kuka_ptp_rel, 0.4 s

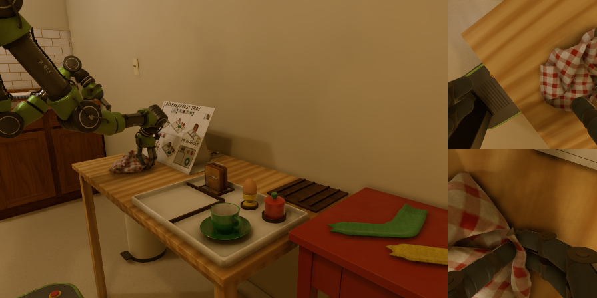R joints -17 25 62 40 -90 86, 569 3 778, 0 1 -100, 34 -94 -1, 2, tips 0 -14 145, 12 5 147, -12 6 147. L joints 5 -1 134 27 -101 149, 442 200 982, -1 0 -100, 77 -64 0, 96, tips 0 57 145, 12 -56 147, -12 -56 147. Torso joints 633. Base. Camera -33 -1179 1201, 64 72 -27, 74 -67 -2

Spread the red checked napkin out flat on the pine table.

R: GRIP(0.0)
R: SET_thumb({thumb_x 0.0, thumb_y 15.1, thumb_z -5.4})
R: SET_index({index_x 0.0, index_y -8.8, index_z -4.4})
R: SET_middle({middle_x 0.0, middle_y -9.1, middle_z -4.5})
L: PTP_REL {A1 0.01, A2 -0.03, A3 0.05, A4 0.01, A5 -0.01, A6 0.00}
L: GRIP(96.1)
